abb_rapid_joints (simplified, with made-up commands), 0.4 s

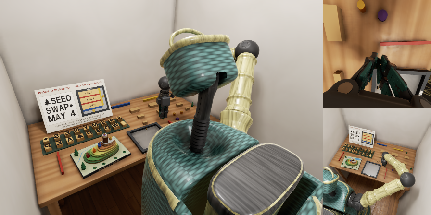R joints 148 45 21 118 -62 -58 -33, 630 -330 75, 0 0 -100, -96 27 1, 12. Torso joints 515. Base. Camera -219 348 740, 69 -54 -49, -59 -80 5
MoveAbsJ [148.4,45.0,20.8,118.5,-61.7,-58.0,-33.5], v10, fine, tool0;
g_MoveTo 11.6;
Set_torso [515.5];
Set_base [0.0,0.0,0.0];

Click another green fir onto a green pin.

MoveAbsJ [148.3,43.7,21.6,119.3,-61.0,-57.6,-32.5], v40, fine, tool0;
g_MoveTo 0.0;
Set_base [-0.1,0.1,0.0];
